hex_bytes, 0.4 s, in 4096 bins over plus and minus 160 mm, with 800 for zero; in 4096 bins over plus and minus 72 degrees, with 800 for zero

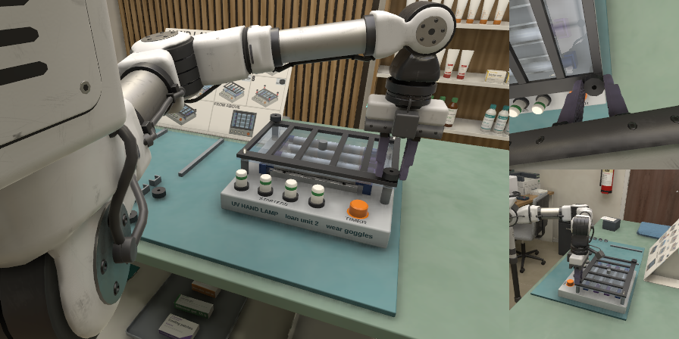R 233 278 511, 0 100 0, 96 0 -30, 27. Base. Camera 394, 0 48 88, 100 -1 0

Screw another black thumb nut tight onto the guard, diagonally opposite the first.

8018058018007FED0ECEE800800800
